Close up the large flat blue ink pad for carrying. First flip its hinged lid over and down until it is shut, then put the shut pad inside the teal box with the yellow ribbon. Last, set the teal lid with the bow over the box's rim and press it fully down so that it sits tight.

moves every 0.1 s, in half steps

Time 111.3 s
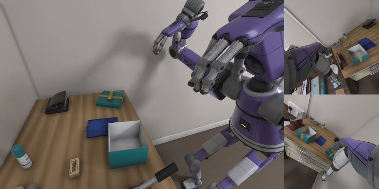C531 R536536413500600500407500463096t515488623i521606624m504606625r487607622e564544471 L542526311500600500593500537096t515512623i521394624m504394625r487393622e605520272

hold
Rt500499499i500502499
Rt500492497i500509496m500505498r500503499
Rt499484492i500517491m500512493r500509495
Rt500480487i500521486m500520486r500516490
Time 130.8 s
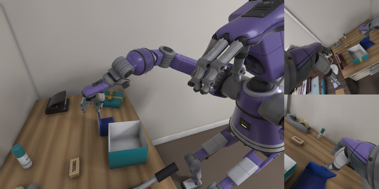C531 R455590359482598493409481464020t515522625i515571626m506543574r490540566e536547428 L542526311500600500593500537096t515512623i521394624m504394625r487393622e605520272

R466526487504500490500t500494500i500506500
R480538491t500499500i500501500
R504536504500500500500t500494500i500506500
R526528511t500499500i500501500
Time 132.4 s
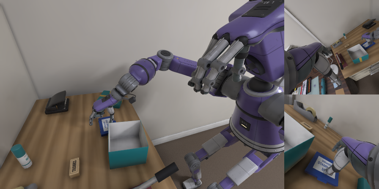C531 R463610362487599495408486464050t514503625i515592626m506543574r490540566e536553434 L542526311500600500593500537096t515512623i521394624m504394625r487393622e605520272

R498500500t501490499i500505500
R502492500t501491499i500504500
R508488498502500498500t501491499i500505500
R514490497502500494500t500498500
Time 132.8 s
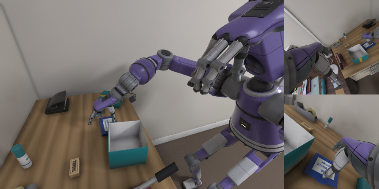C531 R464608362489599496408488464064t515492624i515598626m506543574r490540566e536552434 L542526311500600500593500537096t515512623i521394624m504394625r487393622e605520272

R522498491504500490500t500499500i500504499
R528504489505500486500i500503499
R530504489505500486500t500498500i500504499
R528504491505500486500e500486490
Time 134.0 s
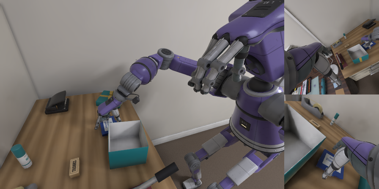C531 R471611359500600500407500463063t515494625i515600626m506543574r490540566e535550431 L542526311500600500593500537096t515512623i521394624m504394625r487393622e605520272

R500520500500498500500i500497501
R500518498t500506501i500493501m500500498r500500499
R500516498500498502500t500501499i500498500m500501500r499500500
R498512500t500506499i500494499
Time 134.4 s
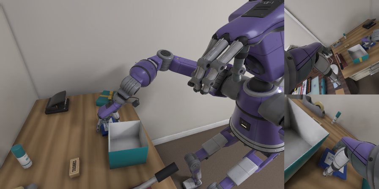C531 R471615359500600500408500462056t516498625i515595626m506544573r490540565e535552431 L542526311500600500593500537096t515512623i521394624m504394625r487393622e605520272

Rt500507499i500493499m500500501r500500501
R500500500t499510499i500491499
Rt499508500i500495500
Rt500507500i500494500m500500499r500500499
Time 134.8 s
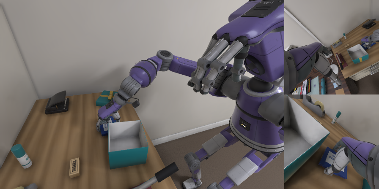C531 R471615359500600500408500462046t515505624i515589625m506544574r490540566e535552431 L542526311500600500593500537096t515512623i521394624m504394625r487393622e605520272

Rt501513500i501486500m500500497r500500497
Rt501518500i501481500
Rm500500497r500500497
Rt501521499i501480499m500500497r500500497
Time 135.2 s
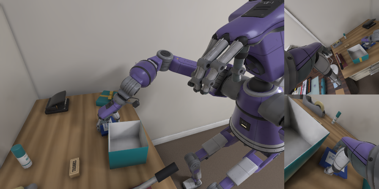C531 R471615359499600500408499462045t515506625i515587626m506544571r490540563e535552431 L542526311500600500593500537096t515512623i521394624m504394625r487393622e605520272

Rm500500497
R500496500m500500497r500500497
R500480500m500500497r500501497
R500456500
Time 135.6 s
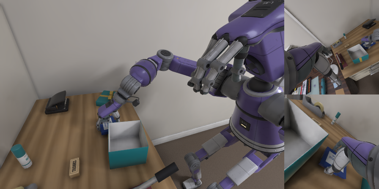C531 R471613359500600500408500462044t515506625i515587626m506544567r490540560e535552431 L542526311500600500593500537096t515512623i521394624m504394625r487393622e605520272

R500430500m500500497r500501497
R500412500e508464500
R500398498e510452494
R504398494m500501498r500501499
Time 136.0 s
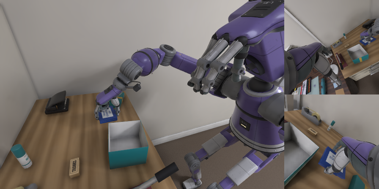C531 R471597359499600500408499462044t515506625i515587626m506544564r490541557e537545431 L542526311500600500593500537096t515512623i521394624m504394625r487393622e605520272

R517412477502504498500
R532428455500508498500
R547454434500510500500
R557480424500512500500e502470450
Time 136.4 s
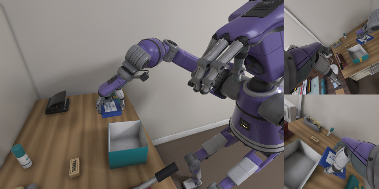C531 R477582351500600500406500466045t515506625i515587626m506545563r490542556e538537425 L542526311500600500593500537096t515512623i521394624m504394625r487393622e605520272

R561496418502514500500e502472440
R561500418500514500500e504474438
R561502422500512498500
R555504428500512498500
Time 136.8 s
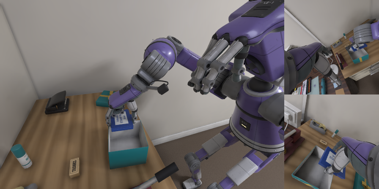C531 R491581333501600500403501476045t515506625i515587626m506545563r490542556e539532413 L542526311500600500593500537096t515512623i521394624m504394625r487393622e605520272

R538512447
R521522473500504500500
R508518490
R502508498
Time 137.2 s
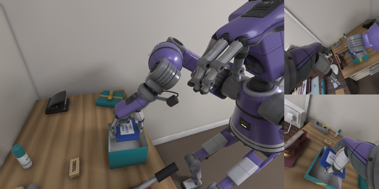C531 R495585327501600500402501479045t515506625i515587626m506545563r490542556e539533406 L542526311500600500593500537096t515512623i521394624m504394625r487393622e605520272

hold
hold
R502522502
R502544504500498502500e496508502
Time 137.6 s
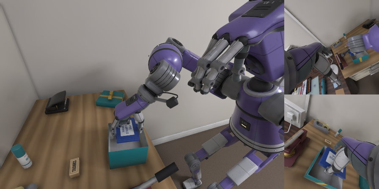C531 R496587327501600500402501479045t515506625i515587626m506545563r490542556e538533407 L542526311500600500593500537096t515512623i521394624m504394625r487393622e605520272

R502562504e492518502
R500564502e490524500
R500568500
R500568500
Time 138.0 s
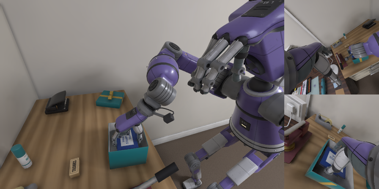C531 R496599328500600500402500478045t515506625i515587626m506545563r490542556e536538407 L542526311500600500593500537096t515512623i521394624m504394625r487393622e605520272

R500558500
R500546500
R500534500
R500528500
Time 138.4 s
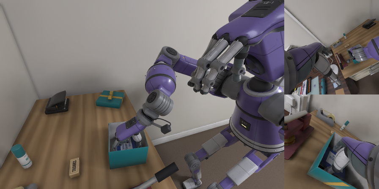C531 R496610328500600500402500478045t515506625i515587626m506545563r490542556e535543406 L542526311500600500593500537096t515512623i521394624m504394625r487393622e605520272

R500524500e498508496
R500524500t500515499i501485499r500501500e500502494
R500516500t500505500i500495500r500501500e500500494
R500506500t500499500i500501500r500499500e500500498
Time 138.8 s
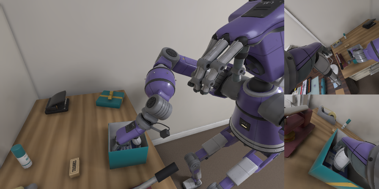C531 R495614328500600500402500478046t515505624i515587625m506545563r490543556e535544405 L542526311500600500593500537096t515512623i521394624m504394625r487393622e605520272

Rt500499500i500502500r500499500e498506500
Rt500498500i500502500
Rt500498500i500502500
Rt500495500i500505500m500500502r500500501
Rt500495500i500507500m500499506r500499505
